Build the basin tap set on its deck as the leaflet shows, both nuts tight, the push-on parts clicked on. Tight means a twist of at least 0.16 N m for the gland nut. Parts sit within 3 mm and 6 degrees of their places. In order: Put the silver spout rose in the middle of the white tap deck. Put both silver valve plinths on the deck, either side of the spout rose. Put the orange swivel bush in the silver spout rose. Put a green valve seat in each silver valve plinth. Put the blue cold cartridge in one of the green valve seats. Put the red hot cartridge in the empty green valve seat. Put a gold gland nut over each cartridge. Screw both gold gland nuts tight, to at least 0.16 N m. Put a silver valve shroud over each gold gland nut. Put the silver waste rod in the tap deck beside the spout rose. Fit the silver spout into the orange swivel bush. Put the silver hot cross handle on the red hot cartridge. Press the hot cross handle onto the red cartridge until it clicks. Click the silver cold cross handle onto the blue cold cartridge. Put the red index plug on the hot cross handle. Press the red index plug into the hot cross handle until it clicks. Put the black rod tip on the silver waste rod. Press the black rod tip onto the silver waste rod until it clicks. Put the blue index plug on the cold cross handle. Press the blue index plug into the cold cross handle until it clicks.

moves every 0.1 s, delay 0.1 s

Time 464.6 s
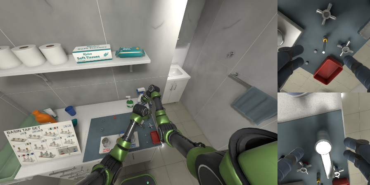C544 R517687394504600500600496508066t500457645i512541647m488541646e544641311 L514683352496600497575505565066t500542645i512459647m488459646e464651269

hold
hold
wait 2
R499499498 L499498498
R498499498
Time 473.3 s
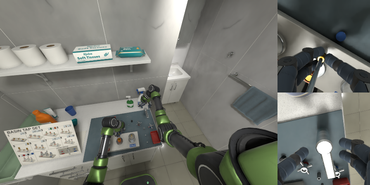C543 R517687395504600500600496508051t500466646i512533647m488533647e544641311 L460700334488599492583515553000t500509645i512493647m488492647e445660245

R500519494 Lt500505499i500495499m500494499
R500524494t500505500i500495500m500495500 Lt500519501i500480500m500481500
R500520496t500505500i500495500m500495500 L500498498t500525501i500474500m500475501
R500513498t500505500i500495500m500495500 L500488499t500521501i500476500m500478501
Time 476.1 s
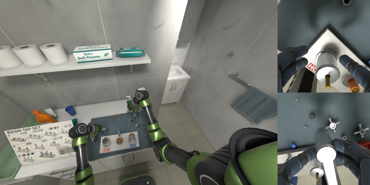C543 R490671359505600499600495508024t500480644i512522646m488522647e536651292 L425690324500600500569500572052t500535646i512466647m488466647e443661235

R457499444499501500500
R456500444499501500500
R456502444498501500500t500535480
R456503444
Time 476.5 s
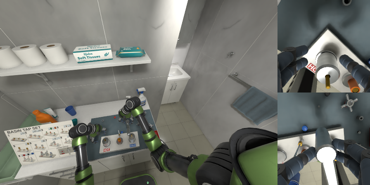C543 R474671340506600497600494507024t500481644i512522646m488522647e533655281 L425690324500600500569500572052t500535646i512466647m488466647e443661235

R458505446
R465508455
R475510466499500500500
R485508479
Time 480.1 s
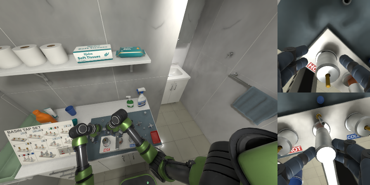C543 R460679323510599494599491505024t500480644i512521646m488521646e531656274 L425690324500600500569500572052t500535646i512466647m488466647e443661235

R501509500t500535481i500466483m500465482
R502514499
R502518499
R503523499t500538477i500468485m500467485 L501500500
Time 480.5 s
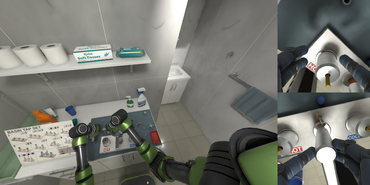C543 R460679323509599495600491505024t500480644i512521646m488521646e531656274 L425690324500600500569500572052t500535646i512466647m488466647e443661235

R502526499
R503529499
R503529499
R503524498
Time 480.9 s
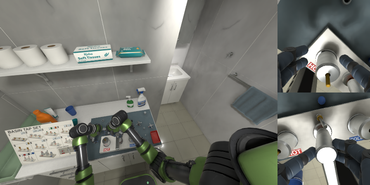C543 R459684324509599495599491505024t500481643i512522646m488522646e531657273 L425690325500600500569500572052t500535646i512466647m488466647e443661236

hold
hold
hold
hold
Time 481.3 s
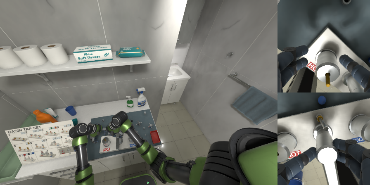C543 R459685324509599495600491505024t500482642i512523646m488523646e531657274 L425690325500600500569500572052t500535646i512466647m488466647e443661236

R503518499
R503519499
R503520499
R503521499
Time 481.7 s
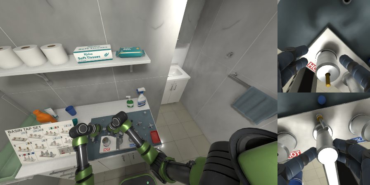C543 R459685324509599495599491505024t500483642i512523646m488524646e531657274 L425690325500600500569500572052t500535646i512466647m488466647e443661237

Rt500534480
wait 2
R503510499500500500500t500518492i500481494m500481494
R502501499t500499500i500499500m500499500
R502499499t500499500i500501500m500501500
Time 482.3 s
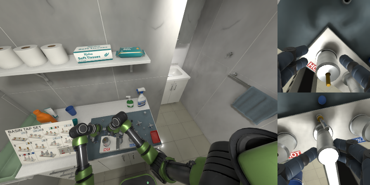C543 R459685324509599496599491505025t500483642i512524646m488524646e531657273 L425690325500600500569500572052t500535646i512466647m488466647e443661237

R502499499t500498500i500502500m500502500
Rt500498500i500503500m500503500
R502496498t500491501i500508500m500507500
R502487498t500486503m500508500
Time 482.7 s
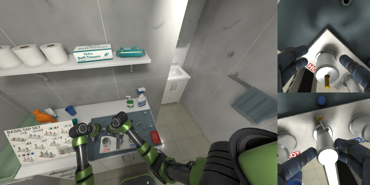C543 R460685323509599495599491505031t500479642i512527646m488528646e533657271 L425690324500600500569500572052t500535646i512466647m488466647e443661235

R502476498500501501500t500487503m500506500
R506462499501503501500t500492502m500502500
R514453499501506501500i500501501 L501498500
R531458499501509502500 L506490502500503500500
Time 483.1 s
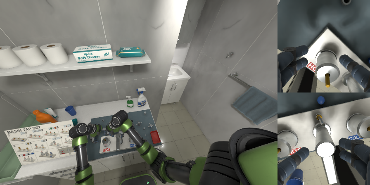C543 R460679323509600495600492504050t500466645i512533646m488534646e531657273 L425690324500600500569500572052t500535646i512466647m488466647e443661235

R546470497501512502500 L513481506500508500500
R558489496501513502500 L527477513500514500500
R562504497502514502500 L541479521500519500500
R563516497502514502500 L551486527500522500500
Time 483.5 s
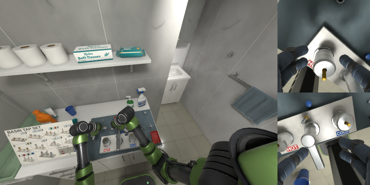C543 R472668322506600496600494492051t500465645i512534647m488534646e536658271 L428686326500600500574500568052t500535646i512466647m488466647e443661238

R562523498502514502500 L556493530500524500500
R559528498502514502500 L557500530500524500500
R557531497502513502500 L557504530500524499500
R555534497502513501500 L556507529500524499500
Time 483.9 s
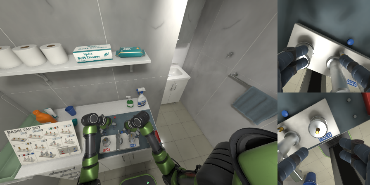C543 R493675322502600497597498475051t500465645i512534647m488534646e552661254 L447683336499600500590501544052t500535646i512466647m488466647e442659251

R553536497502513501500 L556510529500524499500
R544534497502511501500 L556512529501524499500
R533529498502508501500 L556514529501524499500
R519519498502505500500 L555515529501524499500
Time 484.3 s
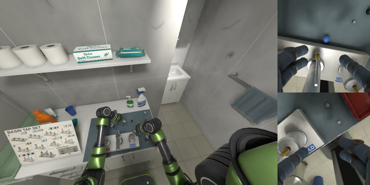C543 R509686321500600499593500462051t500465645i512534647m488534646e558660240 L464686346500600499598500519052t500535646i512466647m488466647e445656262

L555517530500524500500
L554519530500524500500
L554521529500524500500
R500500499500500500500 L553524528501524499500
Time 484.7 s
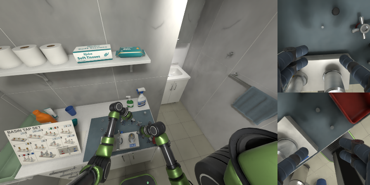C543 R512690321500600500591500459051t500465645i512534647m488534646e559660237 L482692356499600499600501492052t500535646i512466647m488466647e452650275

L551526526501524499500
L541527520501520499500
L529526514501515499500
L516519507
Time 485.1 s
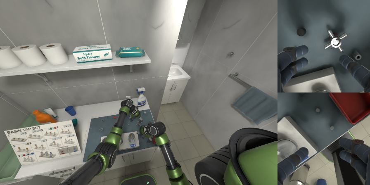C543 R512690321500600500591500459051t500465645i512534647m488534646e558660237 L497700364500600499595500468052t500535646i512466647m488466647e459642287

hold
L502503499500501500500
hold
hold
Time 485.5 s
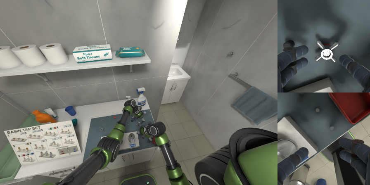C543 R512690321500600500591500459051t500465645i512534647m488534646e559660237 L500704366500600500593500463052t500535646i512466647m488466647e460640289

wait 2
R499499499 L499499499
R498499499 L498500500
hold
R498500499
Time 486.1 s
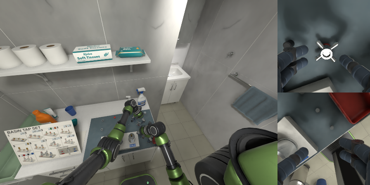C543 R512690321500600500591500459051t500465645i512534647m488534646e558660237 L500704366500600499593500463052t500535646i512466647m488466647e460640289

L499499499
hold
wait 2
L500509497t500495500i500505500m500505500
L500517496501500500500
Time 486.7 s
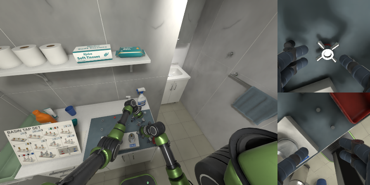C543 R512690321500600500591500459051t500465645i512534647m488534646e559660237 L500704366500600500593500463052t500535646i512466647m488466647e460640289

L500522496t500495500i500505500m500505500
L500519497t500495500i500505500m500505500
Lt500495500i500505500m500505500
Lt500495500i500505500m500505500
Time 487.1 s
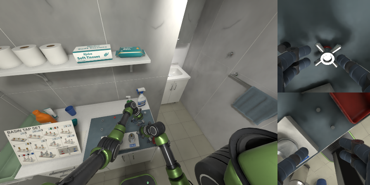C543 R512690321500600500591500459051t500465645i512534647m488534646e559660237 L500711365500600500593500463040t500529646i512472647m488472647e460640289

L499501499t500495500i500505500m500505500
Lt500495500i500505500m500505500
Lt500495500i500505500m500505500
Lt500498500i500501500m500501500
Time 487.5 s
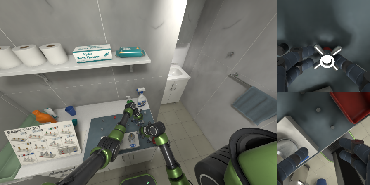C543 R512690321500600500591500459051t500465645i512534647m488534646e559660237 L500711365500600500593500463030t500524646i512477647m488477647e460640289

Lt500495498i500504499m500504499
L500498499t500490497i500507498m500507498
L498490498500498500500t500488496i500509497m500509497
R500499501 L495479497500495500500t500489496
R505496508 L483466493500489500500t500489496i500510497m500510497
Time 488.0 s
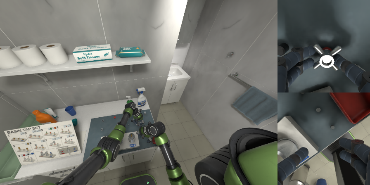C543 R512690321500600500591500459051t500465645i512534647m488534646e559660237 L500711365500600500593500464028t500523645i512478647m488477647e460640289

R510494519500499500500 L471456488500483499500
R518498534500498500500 L458454485500479499500
R525506547 L450457485500477500500
R529515555500498499500 L446462486500476500500
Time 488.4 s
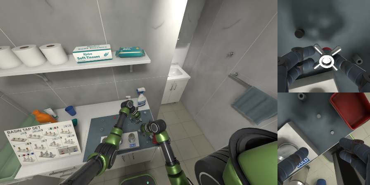C543 R514689326499600500592501460051t500465645i512534647m488534646e556661241 L492699363500600500598500478028t500522645i512478647m488477647e455646282

R531520559500498499500 L444467486500475500500
R531524559500497499500 L444470484500475500500
R530527555 L445472480499475500500
R525527544501498500500 L447473476499475501500
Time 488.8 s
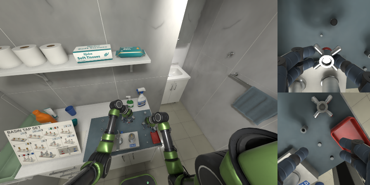C543 R524695344500600499593500462051t500465645i512534647m488534646e552661255 L475688358501600501600499505028t500522645i512478647m488477647e449652273

R518525532 L450475471499475501500
R510517518 L453477466500475501500
L456479460500476500500
L459482456500476500500
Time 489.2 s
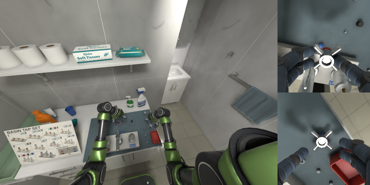C543 R531704357500600500593500464051t500465645i512534647m488534646e552660266 L457679349500600501594500535028t500522645i512478647m488477647e443657260

L462484452500476500500
L465487449499475500500
L467490447499475500500
L468496447499475500500
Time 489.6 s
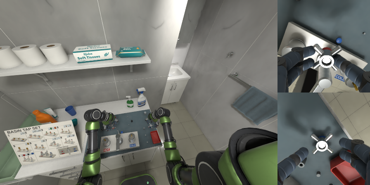C543 R531704358500600500593500464051t500465645i512534647m488534646e552660266 L446675336501600501583499556028t500522645i512478647m488477647e442660250

R501499499 L469503450500476501500
L474512460500480501500
L481519473500485501500
L489517486
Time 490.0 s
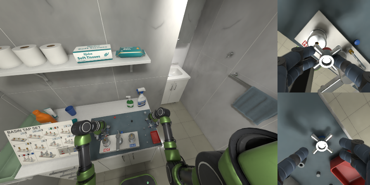C543 R531704358500600500593500464051t500465645i512534647m488534646e552660266 L436676320500600501563499577028t500522645i512478647m488477647e444661231

L495511494499496500500
hold
hold
hold
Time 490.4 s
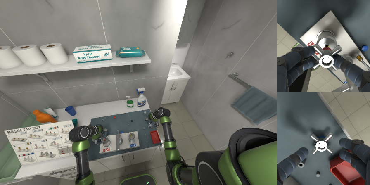C543 R531704358500600500593500464051t500465645i512534647m488534646e552660266 L434679317501600500559500581028t500522645i512478647m488477647e445661228

hold
hold
hold
L501499499
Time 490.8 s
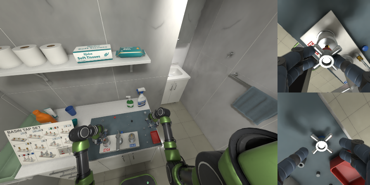C543 R531704358500600500593500464051t500465645i512534647m488534646e552660266 L434679317500600500559500581028t500522645i512478647m488477647e445661228

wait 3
R500499498
L501500500500501501500
L502502501499502502500
L502504501
L502506500
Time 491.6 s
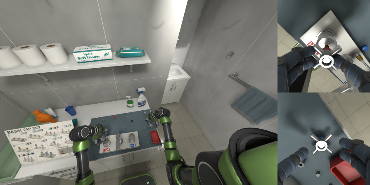C543 R531704358500600500593500464051t500465645i512534647m488534646e552660266 L434680318499600499560501580028t500522645i512478647m488477647e445661229

L501507499
L500507498
L500507499
L500507499
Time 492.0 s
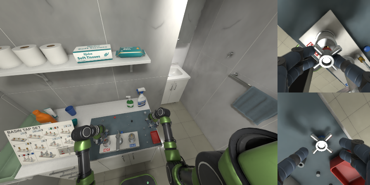C543 R531704358500600500593500464051t500465645i512534647m488534646e552660266 L434682318499600499561502580028t500522645i512478647m488477647e445661228

L500507499t500490498m500510497
L500507499
L500507499
L500505499
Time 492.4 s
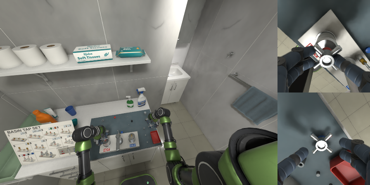C543 R531704358500600500593500464051t500465645i512534647m488534646e552660266 L434685318499600499560502580028t500523646i512478647m488478647e446661227

hold
hold
hold
Lt500482493i500515495m500515495
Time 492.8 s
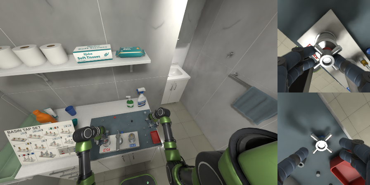C543 R531704358500600500593500464051t500465645i512534647m488534646e552660266 L434686318499600499560502580028t500523646i512478647m488478646e446661227

Lt500469484i500526489m500526489
Lt500460475i500533483m500533484
L501499499498500502500t500461476i500534483m500534484
L501500499497500502500t500463478
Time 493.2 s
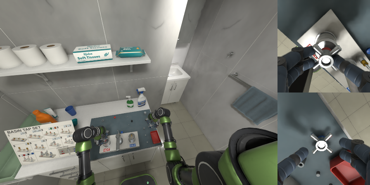C543 R531704358500600500593500464051t500465645i512534647m488534646e552660266 L434686318498600499560502580025t500520644i512478646m488478646e446661227

L501502500
L500505500499500501500
L500506499
L500508498
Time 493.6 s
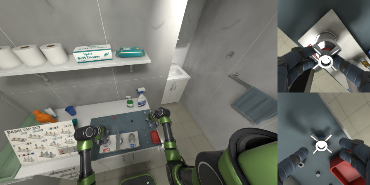C543 R531704358500600500593500464051t500465645i512534647m488534646e552660266 L434686318497600497560505580024t500520644i512478646m488478646e445661228

L500510498
L499512499
L499513499t500465480i500535483m500535483
Lt500464478i500533484m500534484
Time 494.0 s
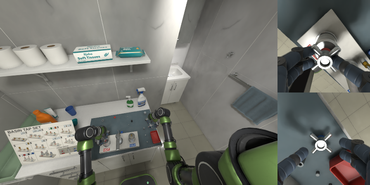C543 R531704358500600500593500464051t500465645i512534647m488534646e551660266 L434689319497600497561504579013t500516642i512486644m488485644e445661227

Lt500467480i500523489m500524488
Lt500468482m500518492
hold
hold
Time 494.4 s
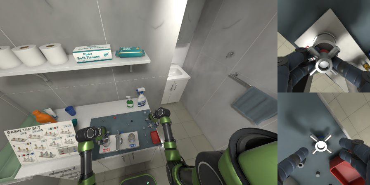C543 R531704358500600500593500464051t500465645i512534647m488534646e551660266 L434689318497600498561504579011t500515641i512485643m488489643e445661226

hold
Lt500470482
L499501497t500485493i500512496m500509496
L500500498500500500500t500501500i500501500m500501500
Lt500502500i500499500m500499500
L500500499t500502500i500498500m500498500
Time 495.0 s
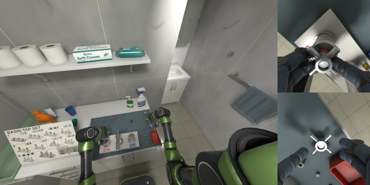C543 R531704357500600500593500464051t500465645i512534647m488534646e552660266 L435689318497600498561504580013t500516641i512485644m488487644e445661226

Lt500502500i500496500m500497500
Lt500510502i500489501m500486501
Lt500518503i500482502m500479501
L500496499t500516503i500485502m500482501
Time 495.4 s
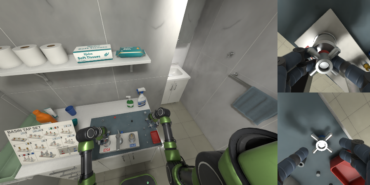C543 R531704358500600500593500464051t500465645i512534647m488534646e552660266 L435690319497600498561504579027t500523643i512478644m488480645e445661226

L500479498501500498500t500508502i500491502m500490501
L498463496503500497500t500502501
L489464485503500497500
L481478474
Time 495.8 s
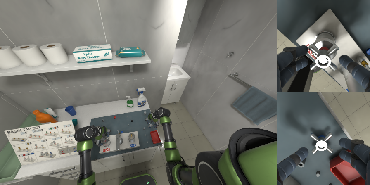C543 R531704358500600500593500464051t500465645i512534647m488534646e552660266 L435683318499600499561501580052t500535645i512466647m488466646e445661228

L481497475
L488509484
L496517494
L500520499
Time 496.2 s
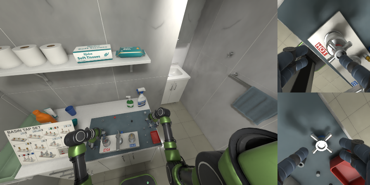C543 R531704358500600500593500464051t500465645i512534647m488534646e552660266 L430681312500600501561499579052t500535645i512466647m488466646e447661224

L500520499
L499518499
Lt500502503
Lt500503503
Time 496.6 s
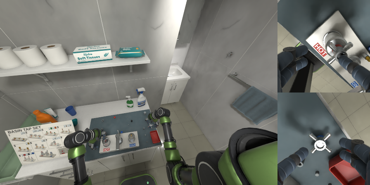C543 R530704358500600500593501464051t500465645i512534647m488534646e551661267 L429682313502600504561496579050t500533643i512466647m488466646e447661224

hold
Lt500504504
R499505501500501499500t500504500i500495499m500495500 L499510499496500502500
R498515502500503499500 L500498499498500501500t500504504
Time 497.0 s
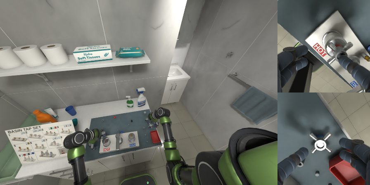C543 R531704358500600500593500464051t500466645i512534647m488534646e551661267 L430682313502600505561495579051t500534644i512466647m488466646e447661224

R497522502t500504500i500495500 L501487505499500501500
R497522501t500504500i500496500m500495500 L502478515499501501500t500503502
R499516500500501500500t500504500i500496500m500495500 L504477531499502502500t500501500
R500509499500501500500t500504500i500495500m500495500 L506486547499503502500t500498499
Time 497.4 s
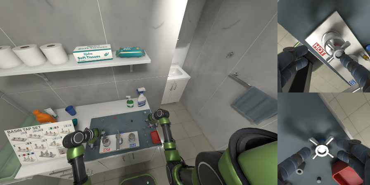C543 R531710358501600500592499462041t500470645i512528646m488528646e552660265 L431678315503600504561495579055t500538648i512466647m488466646e446661228

Rt500504500m500495500 L508501559498503502500t500498498
Rt500504500i500501500m500495500 L508513566498504501500
Rt500504500m500500501 L508522567498504501500
R500500499t500504500m500502500 L507527567499504501500
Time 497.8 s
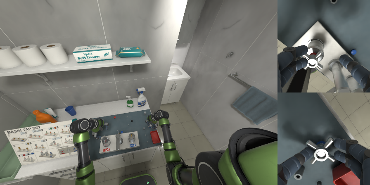C543 R530712358501600500592499461032t500475645i512526646m488523646e552661265 L432678333501600502564498577052t500535646i512466647m488466646e440660246

Rt500499500i500499500m500499500 L507530565499504501500
Rt500502499i500496499m500495498 L507531564499503501500
R499495497t500504499i500494499m500494499 L507533563499503501500
R496487496500501500500t500504499i500496499m500496499 L507535562500503501500
